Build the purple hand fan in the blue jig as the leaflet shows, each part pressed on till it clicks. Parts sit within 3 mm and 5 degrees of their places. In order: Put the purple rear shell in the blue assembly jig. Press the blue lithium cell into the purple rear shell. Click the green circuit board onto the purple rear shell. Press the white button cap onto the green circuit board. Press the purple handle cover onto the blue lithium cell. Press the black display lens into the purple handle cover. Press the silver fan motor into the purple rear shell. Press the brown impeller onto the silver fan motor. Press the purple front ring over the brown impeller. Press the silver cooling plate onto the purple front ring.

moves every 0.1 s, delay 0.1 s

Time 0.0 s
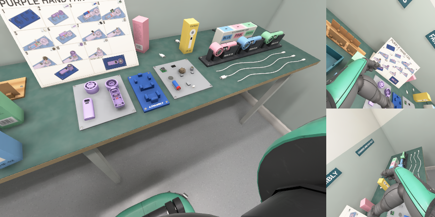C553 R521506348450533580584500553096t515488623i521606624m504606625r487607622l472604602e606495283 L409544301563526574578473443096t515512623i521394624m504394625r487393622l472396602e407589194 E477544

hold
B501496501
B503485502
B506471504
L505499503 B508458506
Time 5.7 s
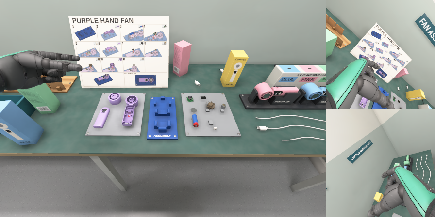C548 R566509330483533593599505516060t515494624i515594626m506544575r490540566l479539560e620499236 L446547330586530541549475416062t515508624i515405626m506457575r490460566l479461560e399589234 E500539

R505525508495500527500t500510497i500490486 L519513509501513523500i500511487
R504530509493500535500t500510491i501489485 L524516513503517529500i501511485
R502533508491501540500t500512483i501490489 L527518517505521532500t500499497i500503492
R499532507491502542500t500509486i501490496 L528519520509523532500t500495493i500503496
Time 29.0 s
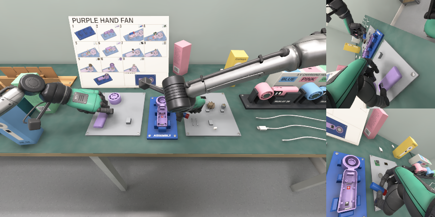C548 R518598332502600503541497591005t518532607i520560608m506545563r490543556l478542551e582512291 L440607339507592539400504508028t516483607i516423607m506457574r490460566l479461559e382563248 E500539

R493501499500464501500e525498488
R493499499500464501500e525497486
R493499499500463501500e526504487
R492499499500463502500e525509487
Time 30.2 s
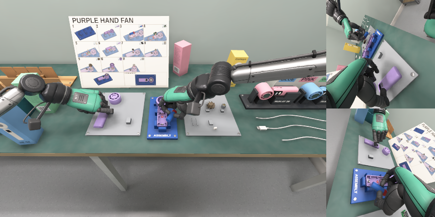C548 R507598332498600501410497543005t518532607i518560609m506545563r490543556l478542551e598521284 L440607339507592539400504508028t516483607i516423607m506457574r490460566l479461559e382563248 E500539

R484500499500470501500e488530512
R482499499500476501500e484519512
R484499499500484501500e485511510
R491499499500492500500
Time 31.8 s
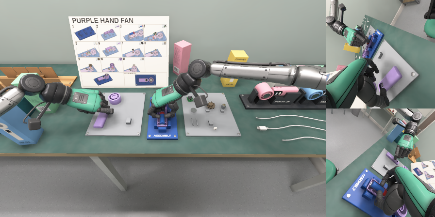C548 R499604333497600500400497495005t518533606i518560609m506545563r490543556l478542551e590535290 L440607339507592539400504508028t516483607i516423607m506457574r490460566l479461559e382563248 E500539

hold
R500501500t500506497i501493496
R501499500t500501499i500498499
Rt500499500i500501500
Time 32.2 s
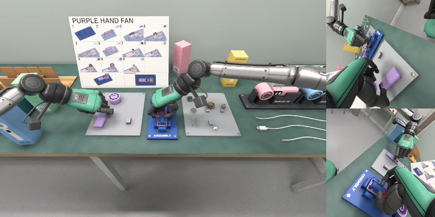C548 R500603333497600500400497495005t518532606i518560609m506545563r490543556l478542551e590535290 L440607339507592539400504508028t516483607i516423607m506456574r490460566l479461559e382563248 E500539

R500499500t500498500i500502500
Rt500497500i500503500
Rt499495500i499506500m500499503r500498502l500499502
Rt500497500i500504499m500498507r500499504l500499503
Rt500499500i500502499m500498507r500497505l501498506
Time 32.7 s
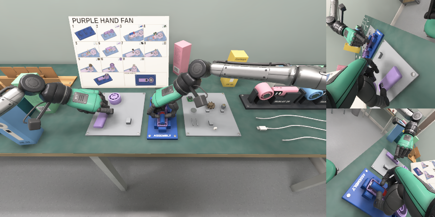C548 R499603333497600500400497495012t517528606i517565609m506544565r490542557l478541552e590535290 L440607339507592539400504508028t516483607i516423607m506457574r490460566l479461559e382563248 E500539

Rm500500506r500499506l500499504
R500499500m500500505l500500502
R500495500501500500500r500501503l500500502
R500492499t500503500i500497500m500500502r500500503l501499503
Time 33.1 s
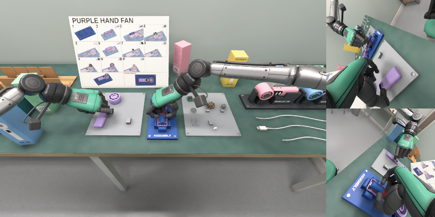C548 R499603333497600500400497495012t518528606i518566608m506543573r490540563l478540556e590535290 L440607339507592539400504508028t516483607i516423607m506456574r490460566l479461559e382563248 E500539

R500492499501500500500t500505500i500495500
R500495499
Ri501495500
Rt500502500i501495500
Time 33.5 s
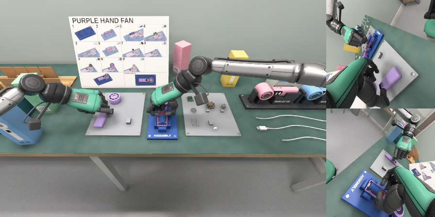C548 R499600333497600501400497495005t518532606i518562608m506543574r490540566l479539559e591534290 L440607339507592539400504508028t516483607i516423607m506457574r490460566l479461559e382563248 E500539

hold
Rt500502500
Rt500503500
Rt500503500
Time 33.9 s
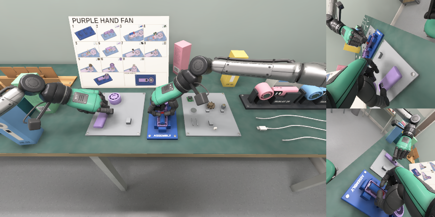C548 R499600333497600501400497495001t518535606i519557608m506543574r490540566l479539559e591534290 L440607339507592539400504508028t516483607i516423607m506457574r490460566l479461559e382563248 E500539

Rt500503497i500494497m500500499r500500499
Rt499500500i500499500m500500501r500500501
R500500500t500503498i501496498m500501500r500500499
R500503500t500500501i500502501m500500501r500500501
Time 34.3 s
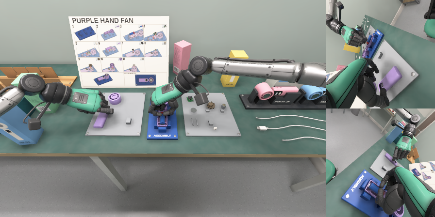C548 R499600333497600501400497495000t517537605i519555607m506543574r490540566l479539559e591534290 L440607339507592539400504508028t516483607i516423607m506456574r490460566l479461559e382563248 E500539

R500507500
R500509500
R500509500t500499501e498501501
R501511500i499501501
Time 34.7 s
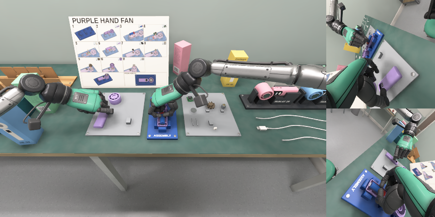C548 R499603333497600501400497495000t518539604i519556607m506543574r490540567l479539559e590535290 L440607339507592539400504508028t516483607i516423607m506457574r490460566l479461559e382563248 E500539

R501513500
R501511500t500499502i500498499m500500499r500500499
Rt501500502i501496498m500500497r500500497l500500498
Rt500499502
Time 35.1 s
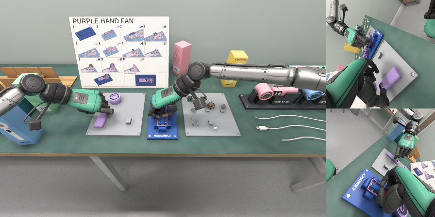C548 R499605333497600502400497495000t518541603i518557608m506543574r490540566l479539559e590535290 L440607339507592539400504508028t516483607i516423607m506457574r490460566l479461559e382563249 E500539

Rm500500497r500500497l500500498
R501506500r500501498
R501499500
R503491502
R512486512t500497502i500500499m500500501r500500501
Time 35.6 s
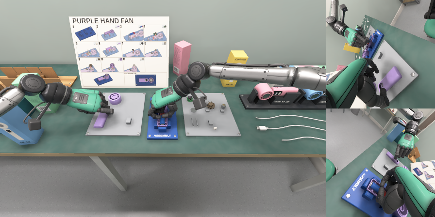C548 R499604333497600501400498495000t518540604i519555607m506543570r490541562l478539557e590535290 L440607339507592539400504508028t516483607i516423607m506457574r490460566l479461559e382563248 E500539

R522486524t500492503i499508501m500500502r500500502l501500502
R531492534500498500500t499489502i498511501m500500502e500502500
R534497540t500491502i499509501m500500502r500500502l500500502e495504503
R536500543500497500500t500495500i499505501m500500502e490507505
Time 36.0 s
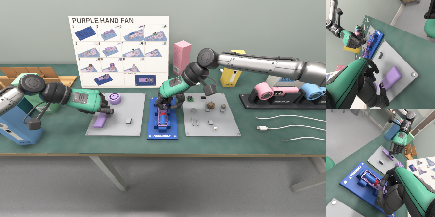C548 R510599344497600501400497493007t517531607i518563607m506543572r490541564l479539559e590535290 L440606339507592539400504508028t516483607i516423607m506457574r490460566l479461559e382563248 E500539

R536501543500497500500r500499501l500500501e484508507
R535505541r500499501e478509509
R532510537501499500500e474510510
R522515525
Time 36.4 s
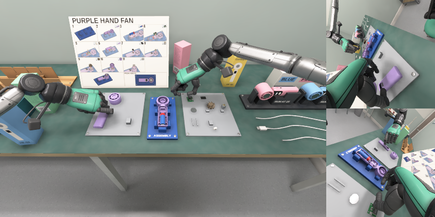C548 R525601362496600501401496490012t518528606i517566608m506543574r490540566l479539560e582540294 L440607339507592539400504508028t516483607i516423607m506457574r490460566l479461559e382563248 E500539

R512517513
R505511506
R501503502500500499500
R500499500
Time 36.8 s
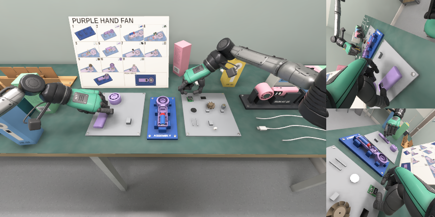C548 R530606367496600501401496490012t518528606i517566608m506543574r490540566l479539560e577543295 L440607339507592539400504508028t516483607i516423607m506456574r490460566l479461559e382563248 E500539

hold
R501501500
R501504498
R501508497
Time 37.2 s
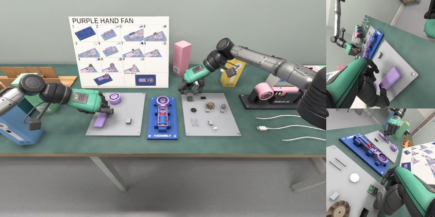C548 R530607367497600501401497489012t518528606i517566608m506543574r490540566l479539560e577543295 L440607339507592539400504508028t516483607i516423607m506457574r490460566l479461559e382563248 E500539

R501510497
R501511499t500503500i501497500
R500508500t500505500i501495500
R499504500i501495500
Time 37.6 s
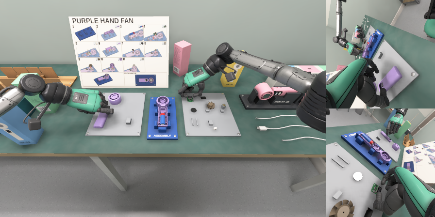C548 R530611366497600501401497490010t518529606i518565608m506543574r490540566l479539560e577545294 L440607339507592539400504508028t516483607i516423607m506456574r490460566l479461559e382563248 E500539

Ri500495500
Ri500495500
R500500500500500499500t500501499i500496498r500500499l500500499
Rt501506496i502493495m500500497r500500497l500500497
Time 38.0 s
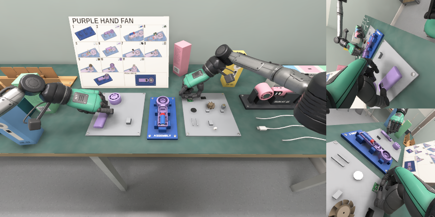C548 R530611366497600501401497489005t518531607i518560609m506543574r490540566l479539560e576545295 L440607339507592539400504508028t516483607i516423607m506457574r490460566l479461559e382563248 E500539

Rt501510494i502490493l501500497
Rm500500497r500500497
Rt501512495i502487494m500500497r500500497l501501497
Rm500500497
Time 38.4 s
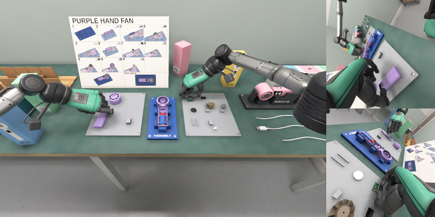C548 R530611366498600501401498489005t518532606i518561608m507543571r490540562l479539557e576545295 L440607339507592539400504508028t516483607i516423607m506457574r490460566l479461559e382563248 E500539

R500499500m500500497r500500497l500500498
R501496500m500500497r500500497l500500498
R500490500
R499480499t501512493m500500497r499501498l500501498
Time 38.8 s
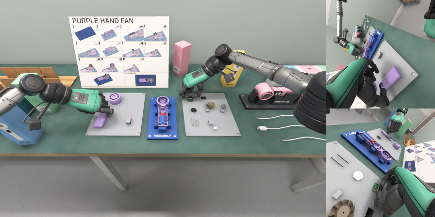C548 R530610366498600501401498489005t518532607i518560609m507543567r491540559l479540553e577544294 L440607339507592539400504508028t516483607i516423607m506457574r490460566l479461559e382563248 E500539

R496473496
R483475486500502500500e518484495
R468482475500503500500t500512493m500501498r500501499l500501499e520485494
R460491468500504500500e517489494
